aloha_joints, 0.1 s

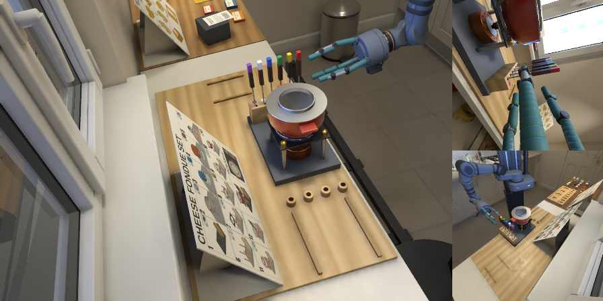R joints 95 -31 68 109 63 97 34, 458 -331 969, 90 40 -16, -8 51 86, 68. Torso joints 792. Base. Camera 487 617 1662, 20 -65 -73, -98 -16 -13
[1.658, -0.548, 1.180, 1.909, 1.093, 1.689, 0.590, 0.53, 0.792, 0.000, 0.000, 0.000]

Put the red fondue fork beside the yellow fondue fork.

[1.698, -0.526, 1.101, 1.937, 1.016, 1.699, 0.638, 0.55, 0.792, 0.000, 0.000, 0.000]
